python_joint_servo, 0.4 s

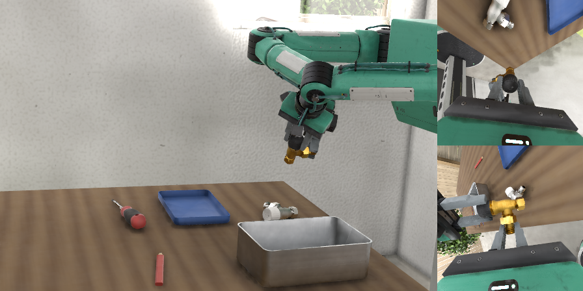R joints 90 15 -99 106 -131 49 -49, 572 153 144, 45 58 -68, -18 -68 -71, 20. L joints 95 45 -99 85 133 -71 68, 631 173 177, -17 -62 -76, 64 -66 40, 33. Torso joints 636. Camera 1487 1618 558, -40 -88 -24, -91 40 6
right.servo_j([1.569, 0.262, -1.723, 1.853, -2.291, 0.850, -0.859])
right.gripper.move(0.020)
left.servo_j([1.663, 0.791, -1.731, 1.490, 2.317, -1.231, 1.181])
left.gripper.move(0.033)
torso.move(0.636)

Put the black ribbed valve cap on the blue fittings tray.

right.servo_j([1.567, 0.262, -1.723, 1.853, -2.295, 0.854, -0.853])
right.gripper.move(0.000)
left.servo_j([1.781, 0.768, -1.909, 1.481, 2.441, -1.182, 2.066])
left.gripper.move(0.024)
torso.move(0.637)
